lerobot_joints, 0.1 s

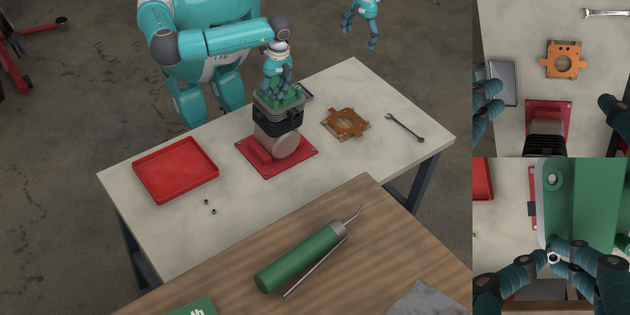R joints 121 51 -75 95 106 -94 -21, 489 -71 301, 0 0 -100, -2 100 0, 1, tips 0 -12 145, 12 8 147, -12 6 146. L joints 133 86 -93 107 -65 92 47, 454 279 339, 0 -1 -100, 100 -1 0, 95, tips 0 56 145, 12 -56 147, -12 -56 147. Torso joints 423. Base. Camera 1422 -826 1374, -55 36 -75, 56 83 -1
{"right_j1.pos": 120.5, "right_j2.pos": 51.5, "right_j3.pos": -75.4, "right_j4.pos": 94.7, "right_j5.pos": 106.4, "right_j6.pos": -94.3, "right_j7.pos": -20.7, "right_grip.pos": 1, "right_thumb_x.pos": 0.0, "right_thumb_y.pos": -11.7, "right_thumb_z.pos": 145.2, "right_index_x.pos": 11.5, "right_index_y.pos": 7.7, "right_index_z.pos": 146.7, "right_middle_x.pos": -11.5, "right_middle_y.pos": 6.1, "right_middle_z.pos": 146.1, "left_j1.pos": 133.1, "left_j2.pos": 86.1, "left_j3.pos": -93.4, "left_j4.pos": 107.4, "left_j5.pos": -65.5, "left_j6.pos": 92.3, "left_j7.pos": 47.4, "left_grip.pos": 75, "left_thumb_x.pos": 0.0, "left_thumb_y.pos": 56.3, "left_thumb_z.pos": 145.2, "left_index_x.pos": 11.5, "left_index_y.pos": -55.8, "left_index_z.pos": 146.6, "left_middle_x.pos": -11.5, "left_middle_y.pos": -55.7, "left_middle_z.pos": 146.6, "t1.pos": 423.0, "forward.pos": 0.0, "left.pos": 0.0, "turn_left.pos": 0.0}

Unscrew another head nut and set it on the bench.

{"right_j1.pos": 118.9, "right_j2.pos": 51.0, "right_j3.pos": -72.8, "right_j4.pos": 94.3, "right_j5.pos": 105.1, "right_j6.pos": -96.1, "right_j7.pos": -44.4, "right_grip.pos": 0, "right_thumb_x.pos": 0.0, "right_thumb_y.pos": -1.2, "right_thumb_z.pos": 140.7, "right_index_x.pos": 11.5, "right_index_y.pos": -0.6, "right_index_z.pos": 143.2, "right_middle_x.pos": -11.5, "right_middle_y.pos": 0.9, "right_middle_z.pos": 144.0, "left_j1.pos": 133.1, "left_j2.pos": 86.1, "left_j3.pos": -93.3, "left_j4.pos": 107.4, "left_j5.pos": -65.5, "left_j6.pos": 92.3, "left_j7.pos": 47.4, "left_grip.pos": 75, "left_thumb_x.pos": 0.0, "left_thumb_y.pos": 57.1, "left_thumb_z.pos": 145.4, "left_index_x.pos": 11.5, "left_index_y.pos": -55.3, "left_index_z.pos": 146.3, "left_middle_x.pos": -11.5, "left_middle_y.pos": -55.3, "left_middle_z.pos": 146.3, "t1.pos": 422.9, "forward.pos": 0.0, "left.pos": 0.0, "turn_left.pos": 0.0}
